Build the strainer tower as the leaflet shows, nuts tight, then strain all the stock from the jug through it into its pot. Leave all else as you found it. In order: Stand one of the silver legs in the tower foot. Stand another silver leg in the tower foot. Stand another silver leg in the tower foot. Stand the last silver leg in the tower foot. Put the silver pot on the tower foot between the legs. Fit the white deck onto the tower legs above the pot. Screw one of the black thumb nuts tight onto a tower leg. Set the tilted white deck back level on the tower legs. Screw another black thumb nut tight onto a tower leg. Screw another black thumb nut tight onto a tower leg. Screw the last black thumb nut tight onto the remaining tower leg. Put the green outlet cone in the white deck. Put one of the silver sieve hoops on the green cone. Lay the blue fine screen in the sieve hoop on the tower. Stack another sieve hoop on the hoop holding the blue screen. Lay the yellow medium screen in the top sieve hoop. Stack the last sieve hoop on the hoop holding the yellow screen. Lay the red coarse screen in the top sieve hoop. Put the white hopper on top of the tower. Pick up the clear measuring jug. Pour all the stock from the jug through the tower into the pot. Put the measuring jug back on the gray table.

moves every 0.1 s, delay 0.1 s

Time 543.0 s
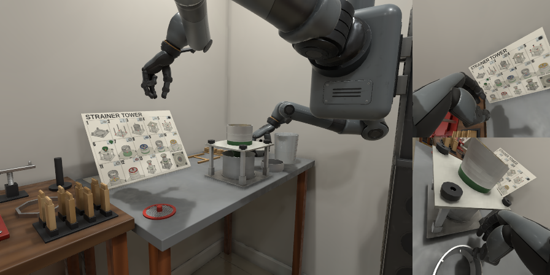C509 R559558515500600500400500505026t517526624i525568624m506568624r487540567e667527491 L460494457500600500593500463023t517473624i525434625m506433624r487460567e495441355

R502507500
R503513500
R502516500501500501500
R501517500
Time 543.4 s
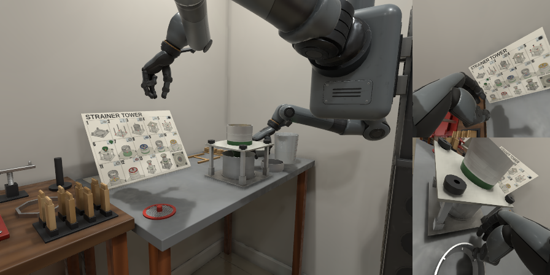C509 R560562515500600500400500504026t517526624i525568624m506568624r487540567e668527490 L460494457500600500593500463023t517473624i525434625m506433624r487460567e495441355

R500516500500500500500
R500513500
R500507500
hold
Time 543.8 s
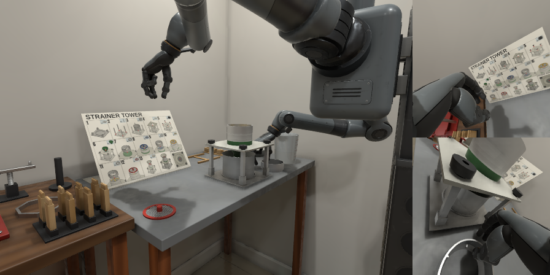C509 R560568515500600500400500505026t517526624i525568624m506568624r487540567e669527488 L460494457500600500593500463023t517473624i525434625m506433624r487460567e495441355

hold
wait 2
Rt500505500i500496500m500495500
hold
Rt500505500i500496500m500495500
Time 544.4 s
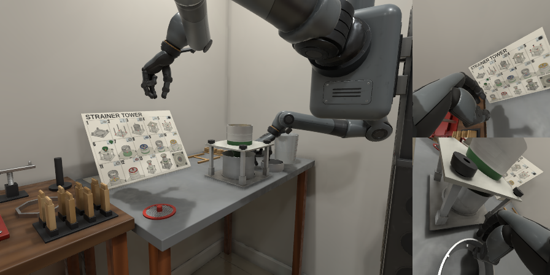C509 R560568515500600500400500505021t517528624i525566625m506565625r487540567e669527488 L460494457500600500593500463023t517473624i525434625m506433624r487460567e495441355

Rt500505500i500495500m500495500
Rt500505500m500495500
Rt500505500i500495500m500495500
Rt500505500i500495500m500495500
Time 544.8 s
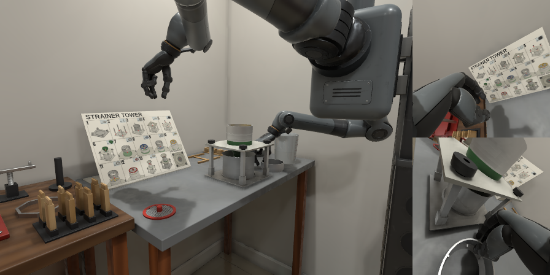C509 R560568515500600500400500505010t517534624i525561625m506559625r487540567e669527488 L460494457500600500593500463023t517473624i525434625m506433624r487460567e495441355

Rt500506500i500495500m500495500
Rt500506500i500495500m500495500
Rt500500499i500495500m500496500
Rt501508497i500497499m500496498
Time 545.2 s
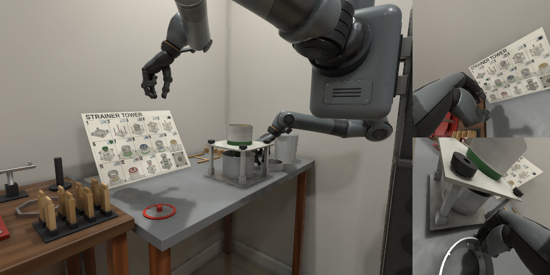C509 R560568515500600500400500505000t517538624i524555625m506554625r487540567e669527488 L460494457500600500593500463023t517473624i525434625m506433624r487460567e495441356

Rt503524489i499490495m500490493r500500498
R500495500t505538480i499484492m500484490r500500497
R500486500t506540477i499481490m500482489
R499476500t506538478r500500497
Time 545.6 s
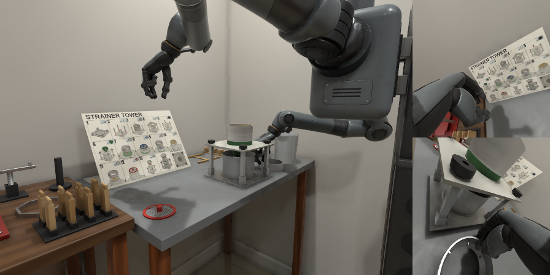C509 R560567515500600500400500505000t516541623i524554624m506553624r487541564e669527488 L460494457500600500593500463023t517473624i525434625m506433624r487460567e495441355

R498467501500502500500r500500497
R494460504500504500500t507537478
R488455507500506500500r500500497e480504516
R482454509500507500500
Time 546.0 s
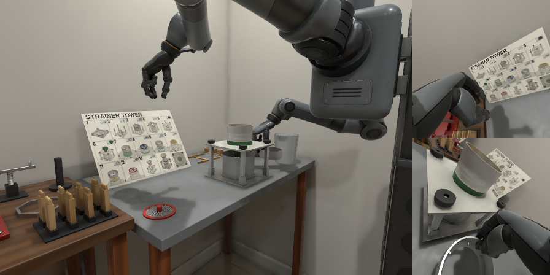C509 R558552516500600500400500509000t516541623i524554624m506553624r487541561e667527492 L460494457500600501593500463023t517473624i525434625m506433624r487460567e495441356

R478455510500507500500
R474457510500507500500r500501498
R471458509500508500500
R469460506500508500500
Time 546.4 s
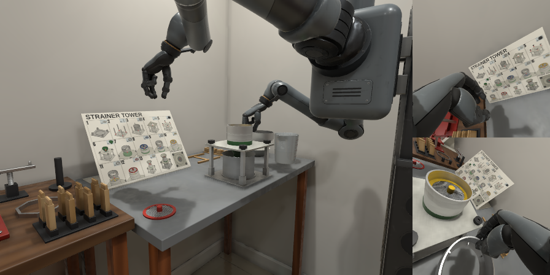C509 R548532520499600500402499519000t516541623i524554624m506553624r487541559e653528503 L460494457500600500593500463023t517473624i525434625m506433624r487460567e495441356

R466461502500507500500r500501498
R464463494500507500500
R464466486500507500500
R467471477501507500500
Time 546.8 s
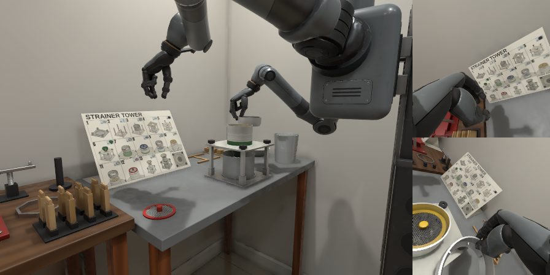C509 R534516519500600500405500530000t516541623i524554624m506553624r486542556e631524515 L460494457500600500593500463023t517473624i525434625m506433624r487460567e495441356

R471476468501507500500
R478483462500507501500
R485489459500506501500
R491494465500505500500
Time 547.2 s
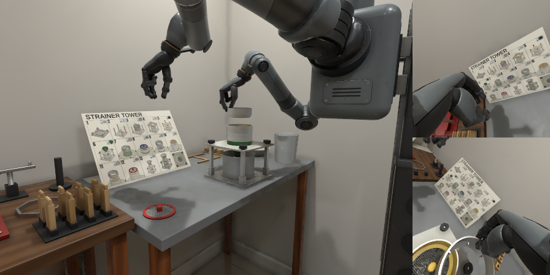C509 R522507505500600500408500540000t516541623i524554624m506553624r486542556e611520517 L460494457500600500593500463023t517473624i525434625m506433624r487460567e495441356

R495497473500504500500
R498499484
R500500494
R501500499499500500500
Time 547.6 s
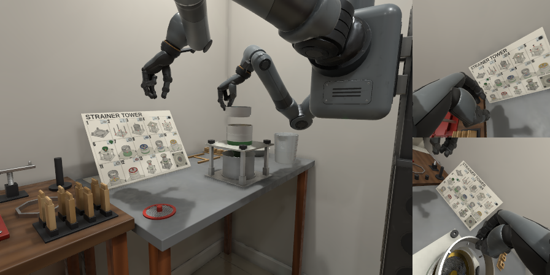C509 R520506495500600501410499544000t516541623i524554624m506553624r486542556e603519514 L460494457500600500593500463023t517473624i525434625m506433624r487460567e495441356

hold
hold
hold
R501504500498500495500e498496504
R503509500496500492500e499492509
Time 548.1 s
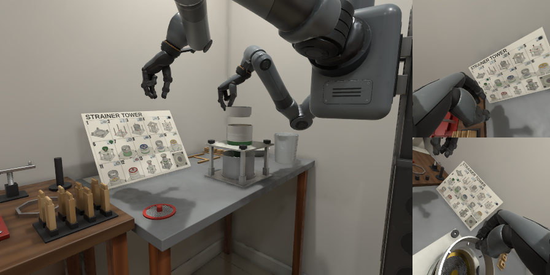C509 R521506495499600500410500544000t516541623i524554624m506553624r486542556e603519514 L460494457500600500593500463023t517473624i525434625m506433624r487460567e495441356

R503515501496500492500e505491511
R501520501497500493500e508492511
R501518500e509494509
R500512500e508496507
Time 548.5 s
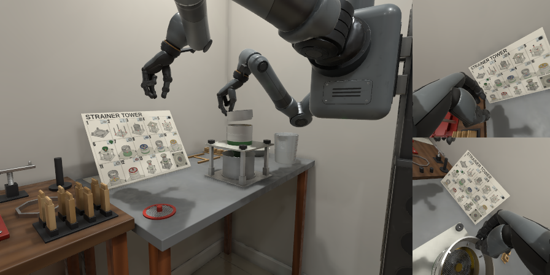C509 R522513495511599495411512544000t516542623i524554624m506553624r486542556e605516518 L460494457500600501593500463023t517473624i525434625m506433624r487460567e495441355

R498506501e505495506
R497501502e502494506
R499500501501500503500e505497505
R501500500503500506500
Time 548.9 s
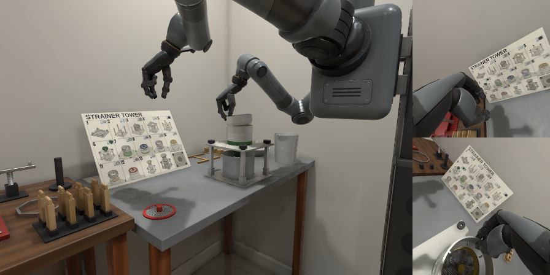C509 R521516495512599495411513544000t516541623i524554624m506553624r486542556e607514521 L460494457500600501593500463023t517473624i525434625m506433624r487460567e495441356

R503499498504500507500t508536479i498480490m500482489r500501500
R504499498503501506500
R503501498502500504500
R502503499
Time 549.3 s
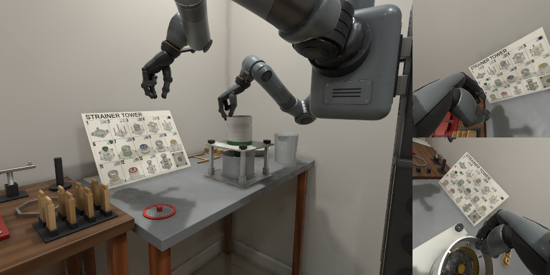C509 R522516495502600499411503545000t517541623i524554624m506553624r486543556e611514522 L460494457500600500593500463023t517473624i525434625m506433624r487460567e495441356

R501502500500500500500
R500500500
hold
hold
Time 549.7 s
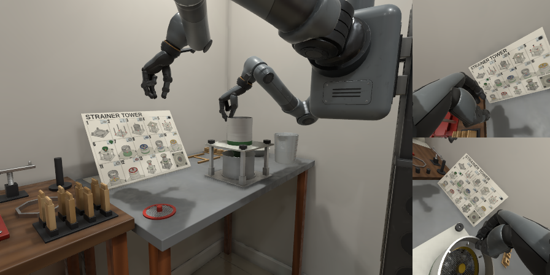C509 R522517495501600500411501545000t517541623i524554624m506553624r486543556e613515522 L460494457500600500593500463023t517473624i525434625m506433624r487460567e495441355

hold
R500500500
R500501500
hold
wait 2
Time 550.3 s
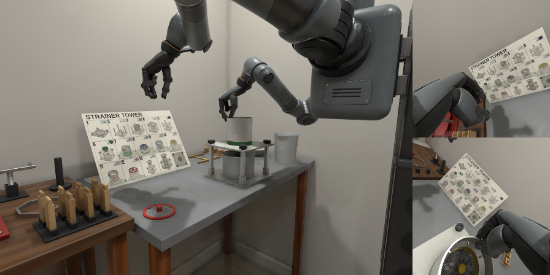C509 R522517495501600500411501545000t517541623i524554624m506553624r486543556e613515522 L460494457500600500593500463023t517473624i525434625m506433624r487460567e495441355

Rt503520492i499489496m500491495 Lt500504500i500496500m500496500
Rt499500500i500499500m500499500
Rt500499500i500501500m500501500
Rt500499500i500502500m500501500
Rt500499499i500502499m500502499
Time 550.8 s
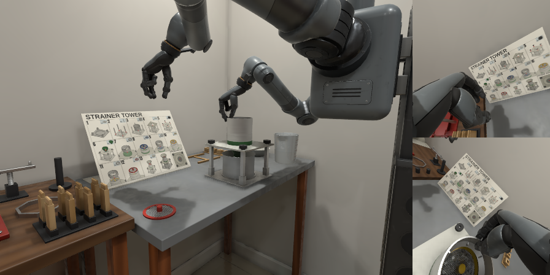C509 R522517495501600500411501545000t517539624i524556625m506554625r486543556e613515522 L460494457500600500593500463030t517476624i526430625m506430625r487460567e495441355

Rt500498499i500502499m500503499
Rt500491500i501508500m500510500r500498504
Rt500489501i501510501m500511501r500497506
Ri501507501r500498507
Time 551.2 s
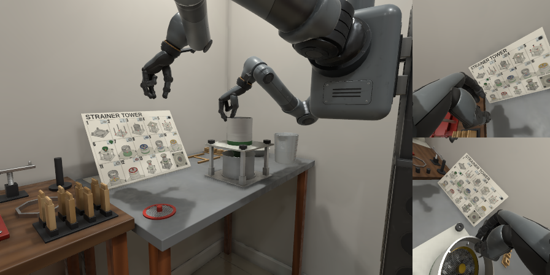C509 R522517495501600500411501545006t517536623i525559624m506558624r486543557e613515522 L460494457500600500593500463031t517477624i526430625m506430625r487460567e495441355

Rr500499506
Rr500500504
Rr500500503
R500494500
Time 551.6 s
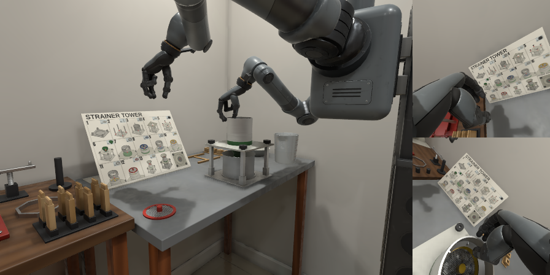C509 R522517495501600500411501545023t517527624i525566625m506567625r487540565e613515522 L460494457500600500593500463031t517477624i526430625m506430625r487460567e495441355

R500484500
R500477500 L501504497500498500500
R500476500 L503512491500494500500
R498482504499502499500e489489504 L505522484500490500500
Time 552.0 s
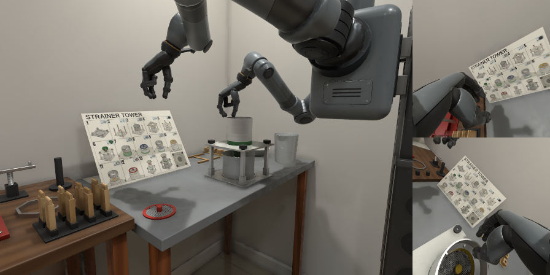C509 R522511495501600500411501545023t517527624i525566625m506567625r487540567e609513523 L460495457500600500593500464031t517477624i526430625m506430625r487460567e495441355

R495495509498505497500e494485509 L506529480500487501500
R493506517497508495500e499482512 L507536477499484501500
R491514523496511494500e502479514 L508539476499483500500
R491519528495513493500e504477515 L507540475500482500500
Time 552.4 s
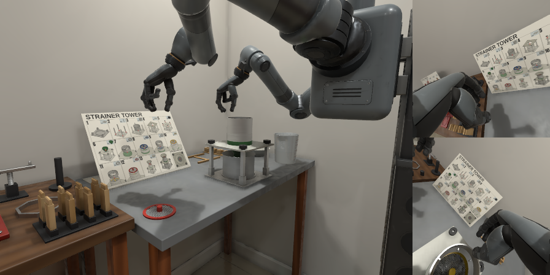C509 R520508499506600497414506551023t517527624i525566625m506567625r487540567e607507526 L462507448500600500598500482031t517477624i526430625m506430625r487460567e495444352

R493522531494515492500e504478513 L506539474500482500500
R496522531494515493500e504485509 L506539474499482500500
R498521532493515493500e503494504 L506539474499483501500
R501521533493515493500 L505539474499483501500
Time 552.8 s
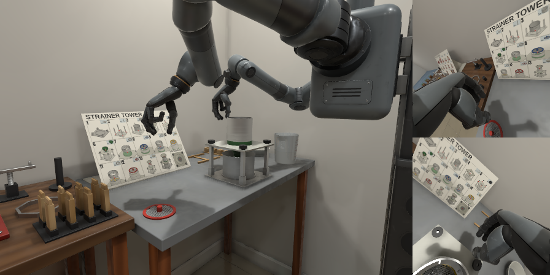C509 R517519513517597484430523568023t517527624i525566625m506567625r487540567e608498532 L465527436500600500599500513031t517477624i526430625m506430625r487460567e494450351

R503520534492515494500 L503540474500482500500
R506520533492515494500 L502540474500482500500
R509518533492514495500 L502539474499483501500
R512517534492514495500 L502538475499483501500e495512505
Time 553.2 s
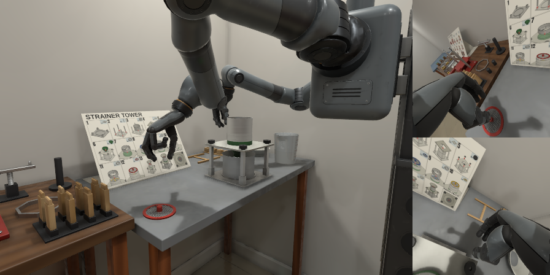C509 R518526525520593470448536577023t517527624i525566625m506567625r487540567e609499531 L466542426500600500593500536031t517477624i526430625m506430625r487460567e493455351

R515515533491515496500 L501534477500484500500
R519512532491515496500e512497505 L500528482500487500500
R523510531491514496500e516491509 L500521488500491500500
R524505529491514497500e517491507 L500512493500495500500
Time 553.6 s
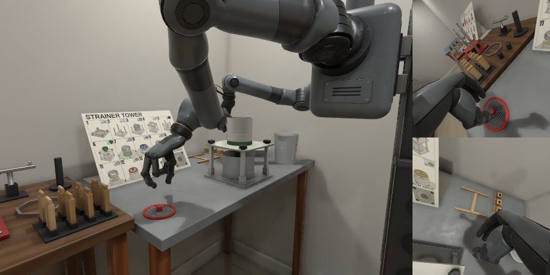C509 R525533539518586453469551580023t517527624i525566625m506567625r487540567e613499532 L466558416500600500582500557031t517477624i526430625m506430625r487460567e492461353

R525503526492514498500 L500505497
R523501520493511499500
R518499514494508499500e514491505
R511499508496505499500e510487506
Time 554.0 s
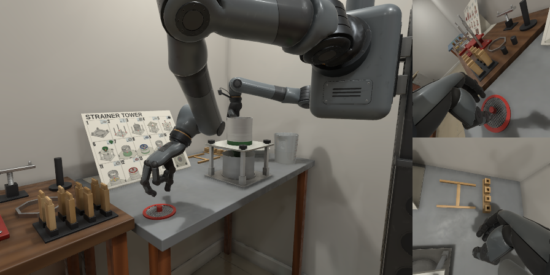C509 R535535550510579439486562577023t517527624i525566625m506567625r487540567e620497534 L466561414500600500580500560031t517477624i526430625m506430625r487460567e491463354

R505499504
hold
hold
hold
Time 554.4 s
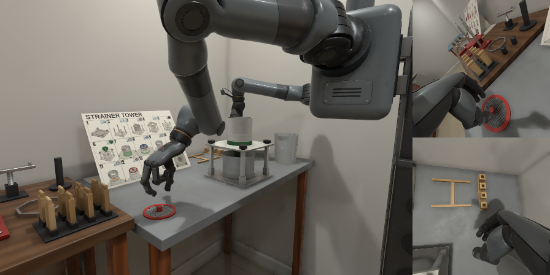C509 R537534552508576436490565576023t517527624i525566625m506567625r487540567e623494536 L466561414500600500580500560031t517477624i526430625m506430625r487460567e491463354

hold
L497507498
L495515497499499501500
L497519498
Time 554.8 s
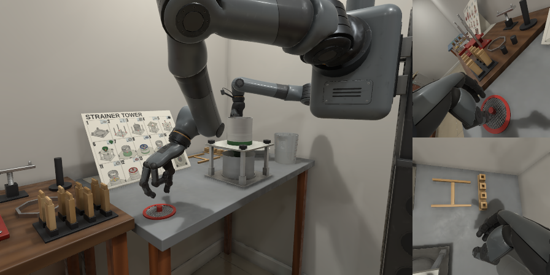C509 R537534552508576436490565576023t517527624i525566625m506567625r487540567e623493536 L466563414500600500580500561031t517477624i526430625m506430625r487460567e491463354

L499519499
L499518499
L500515499e498506506
L500508500e498503505
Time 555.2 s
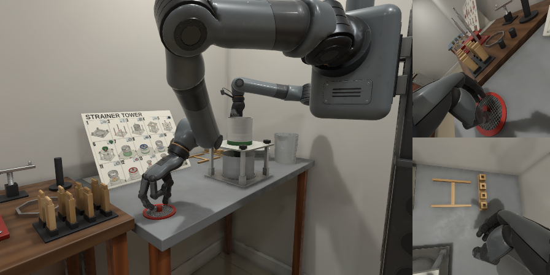C509 R537534552508576436490565576023t517527624i525566625m506567625r487540567e623494536 L465571414500600499579501561031t517477624i526430625m506430625r487460567e490468357

L500502500e500500501
Le500498500
hold
hold
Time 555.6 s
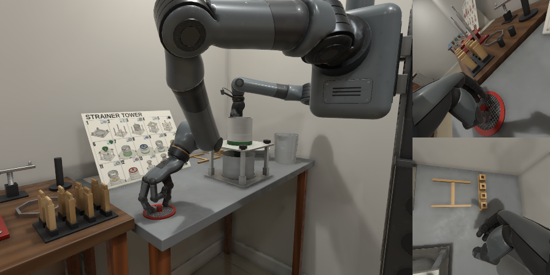C509 R537534552508576436490565576023t517527624i525566625m506567625r487540567e623493536 L465573414500600499579501561031t517477624i526430625m506430625r487460567e490468358

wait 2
L501501500t500493500i500505500m500505500
hold
L501501500t500493500i500505500m500505500
Lt500494500i499505500m500505500
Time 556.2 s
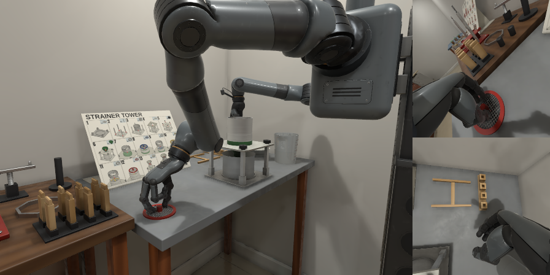C509 R537534552508576436490565576023t517527624i525566625m506567625r487540567e623493536 L465573414500600499579501561023t517472624i525433625m506433625r487460567e489469358

Lt500495500i500505500m500505500
Lt500495500i499505500m500505500
L500500500t500495500i499506500m500505500
Lt500499500i499506500m500503500
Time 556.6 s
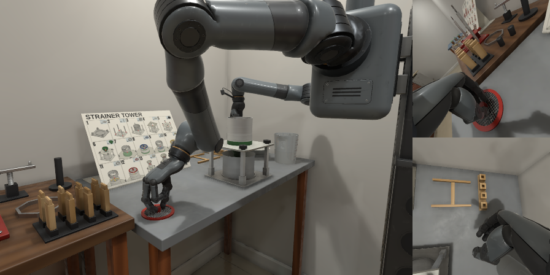C509 R537534552508576436490565576023t517527624i525566625m506567625r487540567e623493536 L465573414500600499579501561012t517466624i525439625m506439625r487460567e489469358

Lt500497499i500501499m500501499
Lt501491497i500503498m500503498r500500499
Lt502485495i500505498m500505497r500500497
Lt501487496
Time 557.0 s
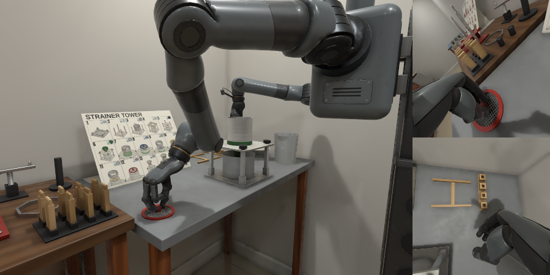C509 R537534552508576436490565576023t517527624i525566625m506567625r487540567e623493536 L465573414500600499579501561009t517466624i525441625m506440625r487460567e489469358

Lt501489496r500500497
Lr500500497
Lm500506498r500500497
Lt501489497r500500497
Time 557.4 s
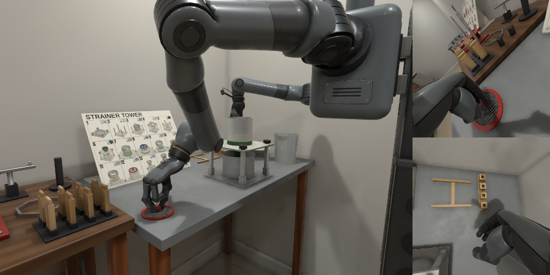C509 R537534552508576436490565576023t517527624i525566625m506567625r487540567e623493536 L465573414500600499579501561007t517464623i525441625m506440624r487460563e489469358

L500498500
L500490500r500499497
L500482501
L501477505t501488496i500506498r500499498
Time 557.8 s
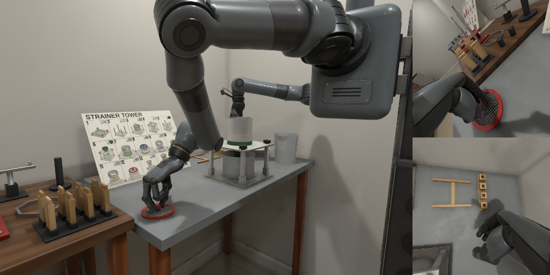C509 R537534552508576436490565576023t517527624i525566625m506567625r487540567e623493536 L465571414500600499579501561007t517464624i525441625m506440625r487459559e490468358

L503475511500501500500r500499498
L505472521500502500500t501487496
L507470530500504500500m500507497r500499499
L510468536500508499500
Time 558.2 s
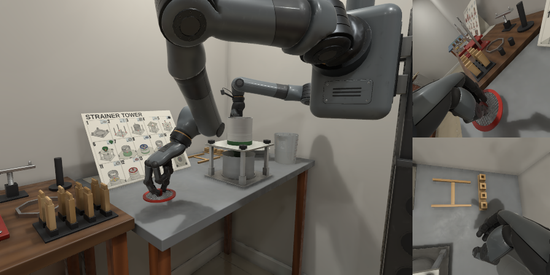C509 R537534552508576436490565576023t517527624i525566625m506567625r487540567e623493536 L466560419499600500580501560007t517464623i525441625m506440625r487458557e490464357

L514467538500510499500i499507497e496489519
L517468538500510500500t502486495e495488519
L518468537500511500500e496488519
L520468536500511500500
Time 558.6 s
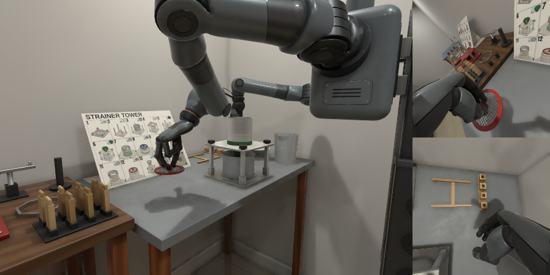C509 R537534552508576436490565576023t517527624i525566625m506567625r487540567e623493536 L472546435499600500587501549007t517464624i525442624m506440625r486457556e488459364

L522469535500510500500
L524470535500511499500
L527470534500511499500e500487525
L529470532500511500500
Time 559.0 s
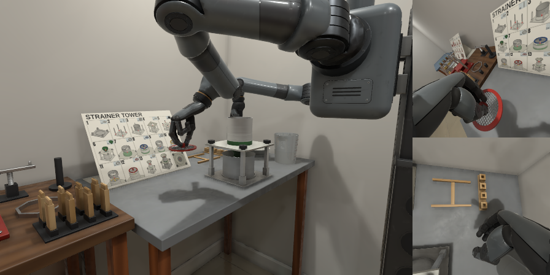C509 R537534552508576436490565576023t517527624i525566625m506567625r487540567e623493536 L482532450500600500594500533007t517464623i525441624m506440625r486457556e487455374

L531470531500511500500
L533471529500511500500
L535473527500510500500
L537475526500510499500e505488527
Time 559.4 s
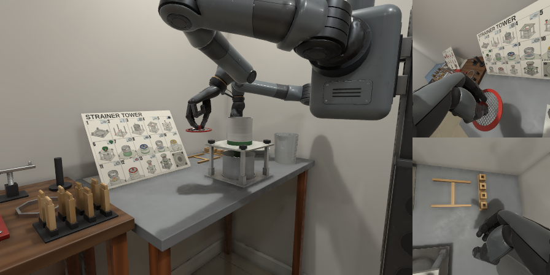C509 R537534552508576436490565576023t517527624i525566625m506567625r487540567e623494536 L496519463499600500599501517007t517464623i525441624m506440625r486457556e488450385

L539475525500511499500e510478529
L541476522500511500500e513473528
L543477519501511500500e516471526
L542482515501510499500e517473522
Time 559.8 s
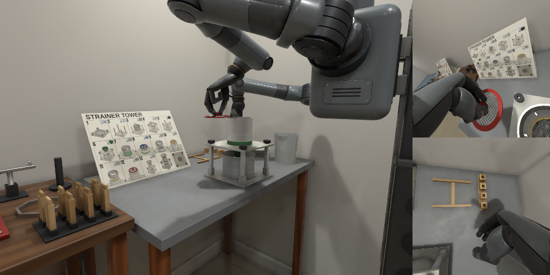C509 R537534552509576436490565576023t517527624i525566625m506567625r487540567e623493536 L514508474499600500600501501007t517464623i525441624m506440625r486457556e492442398

L539486512500509499500e515482521
L530494508500507500500e510493518
L520500505500504500500
L510502501500502499500
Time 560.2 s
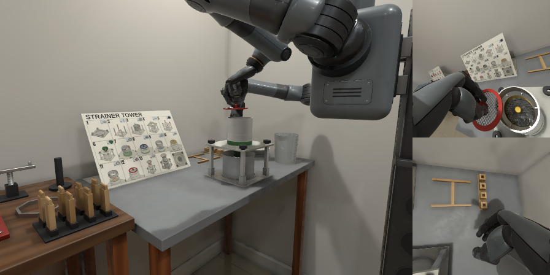C509 R538534552508576436490565576023t517527624i525566625m506567625r487540567e623493536 L530503479499600500599501488007t517464623i525441624m506440625r486457556e498434407

hold
hold
L500500500
hold
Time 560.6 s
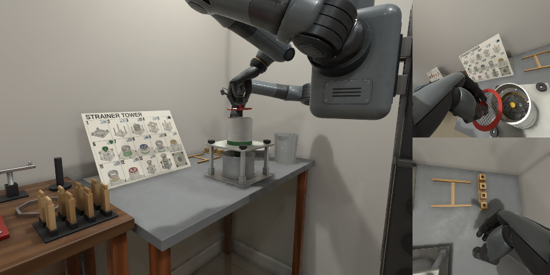C509 R537534552508576436490565576023t517527624i525566625m506567625r487540567e623493536 L533503479500600500599500486007t517464623i525441624m506440625r486457556e499434409

hold
hold
hold
L504503519501500506500e516491522
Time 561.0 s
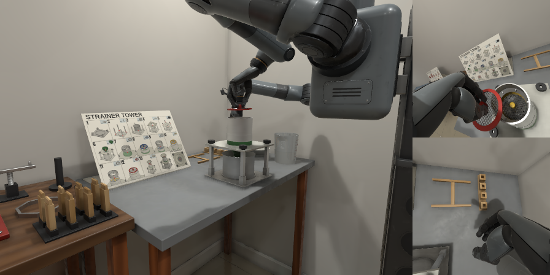C509 R537534552508576436490565576023t517527624i525566625m506567625r487540567e623493536 L533503479500600500599500486007t517464623i525441624m506440625r486457556e499434409

L508507536502500512500e532486542
L508511534502500513500t501486495m500508496e530494540
L506515522501500511500
L501515508501500506500
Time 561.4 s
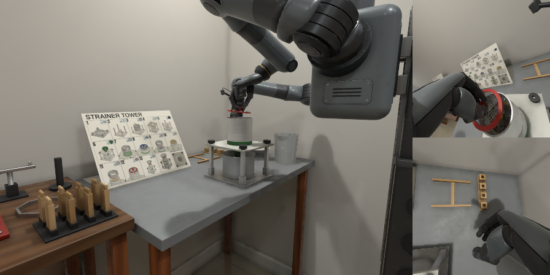C509 R538535553508576436490565576023t517527624i525566625m506567625r487540567e623493536 L536508493483599501598517486007t517464623i525441624m506440624r486457556e510432425

L499511500
L501506498
L504503499
L503503501500501497500
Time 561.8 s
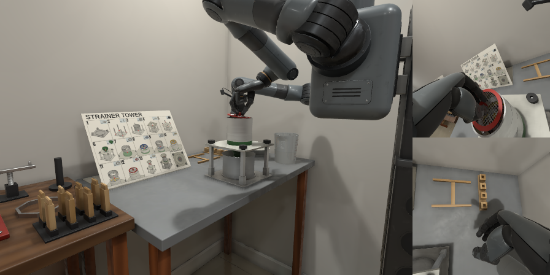C509 R537534552509576436490564576023t517527624i525566625m506567625r487540567e623493536 L536512492482598503597518486007t517464623i525441624m506440624r486457556e511433427

L500504501499500493500
L496504499499500490500
L495504499499500489500
L497507500499500493500
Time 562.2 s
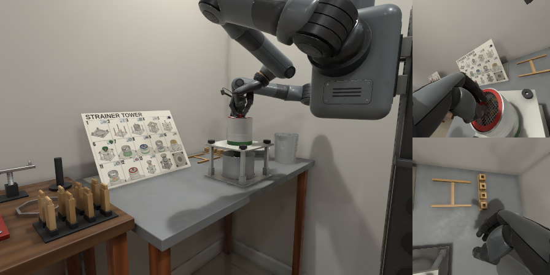C509 R537534552508576436490565576023t517527624i525566625m506567625r487540567e623493536 L536513493493600501599507486007t517464623i525441624m506440624r486457556e508435425

L499510500
L501511500
L500509500
L499506500
